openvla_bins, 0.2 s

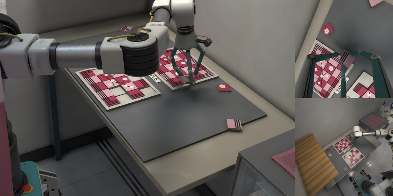R 156 -82 1584, 13 74 67, -84 44 -32, 48, tips 0 -28 198, 29 14 199, -28 14 199. Base. Camera 922, 6 -81 -58

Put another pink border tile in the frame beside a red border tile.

86 118 139 121 123 136 49 128 128 128 128 128 128 128 128 128 128 128 128
